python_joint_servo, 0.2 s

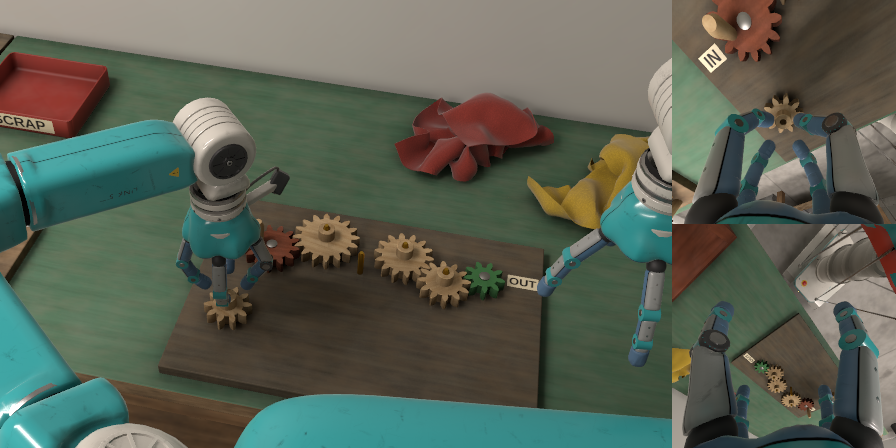R joints 100 51 -60 119 114 -99 3, 331 -120 244, 0 0 -100, 0 100 0, 126, tips 0 -73 123, 72 0 123, 0 72 123, -72 0 123. L joints 75 67 -70 107 -89 85 -31, 451 284 76, 0 -1 -100, 7 -100 1, 33, tips 0 23 123, 24 0 123, 0 -23 123, -23 0 123. Torso joints 428. Camera -208 138 843, 71 2 -71, 7 -100 4
right.servo_j([1.740, 0.889, -1.045, 2.071, 1.985, -1.725, 0.047])
right.gripper.move(0.126)
right.move_thumb(0.000, -0.073, 0.123)
right.move_index(0.072, 0.000, 0.123)
right.move_middle(0.000, 0.072, 0.123)
right.move_ring(-0.072, 0.000, 0.123)
left.servo_j([1.303, 1.176, -1.220, 1.870, -1.546, 1.486, -0.540])
left.gripper.move(0.033)
left.move_thumb(0.000, 0.023, 0.123)
left.move_index(0.024, 0.000, 0.123)
left.move_middle(0.000, -0.023, 0.123)
left.move_ring(-0.023, 0.000, 0.123)
torso.move(0.428)

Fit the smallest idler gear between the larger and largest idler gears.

left.servo_j([1.290, 1.173, -1.226, 1.868, -1.560, 1.473, -0.543])
left.move_index(0.023, 0.000, 0.123)
left.move_ring(-0.024, 0.000, 0.123)
